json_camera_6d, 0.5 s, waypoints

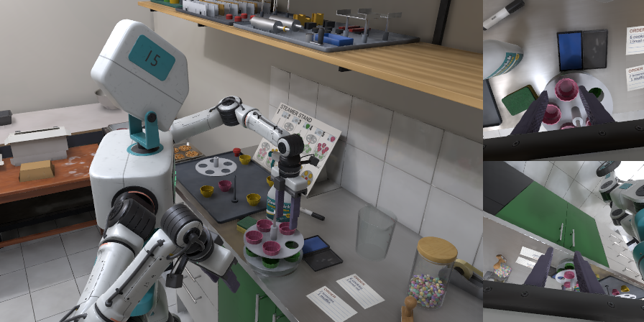R -38 274 965, 28 61 75, -81 -27 52, 44. L 143 187 1356, -1 90 44, 50 38 -78, 65. Base. Camera 878, 2 -90 -43
{"right": {"position": [-0.038, 0.274, 0.965], "rotation": [-0.520, 0.747, -0.414, -0.808, -0.273, 0.522], "gripper": 0.044}, "left": {"position": [0.143, 0.187, 1.356], "rotation": [0.866, -0.212, 0.453, 0.500, 0.382, -0.777], "gripper": 0.065}, "base": [0.000, 0.000, 0.000]}

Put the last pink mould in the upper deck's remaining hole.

{"right": {"position": [-0.038, 0.274, 0.965], "rotation": [-0.520, 0.747, -0.415, -0.808, -0.273, 0.522], "gripper": 0.044}, "left": {"position": [0.028, 0.087, 1.490], "rotation": [0.902, -0.268, 0.337, 0.423, 0.401, -0.813], "gripper": 0.065}, "base": [0.000, 0.000, 0.000]}
